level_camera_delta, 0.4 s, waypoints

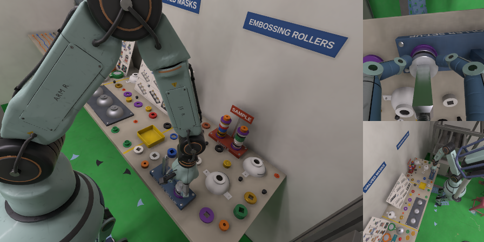R 72 612 351, 1 100 0, -13 1 99, 40, tips 0 -28 147, 25 14 146, -23 14 146. Base. Camera 678, 7 65 76, 99 -11 0

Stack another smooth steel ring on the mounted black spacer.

R500499500500500500508t500495500i504502500m496502500 B500500500
